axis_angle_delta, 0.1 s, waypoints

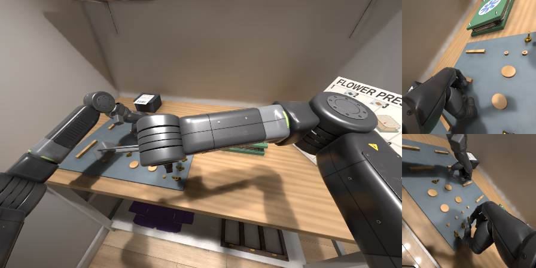R 437 96 95, 2 0 -100, 99 17 2, 5, tips 18 32 106, 18 59 108, 6 45 65, -10 42 58, -22 41 52. L 640 243 32, 1 -1 -100, -65 76 -2, 17, tips 17 -25 106, 17 -70 108, 6 -43 75, -10 -40 66, -21 -39 60. Base. Head 0 30. Camera 181 2 434, 76 0 -65, 0 -100 0

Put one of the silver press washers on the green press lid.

right position: 0.0 0.0 -0.5; gripper: 0.0; thumb: 0.0 0.1 -0.1; index: 0.0 -0.4 -0.2; middle: 0.0 0.0 0.0; ring: 0.0 0.0 0.0; little: 0.1 -0.1 0.0
left position: 0.9 0.4 -0.5; rotation: -0.01 0.00 1.00 8.7; gripper: 1.8; thumb: 0.0 0.0 0.0; index: 0.0 0.0 0.0; middle: 0.0 0.0 0.0; ring: 0.0 0.0 0.0; little: 0.0 0.0 0.0
base: -0.1 0.0 0.0
head: -0.2 0.1
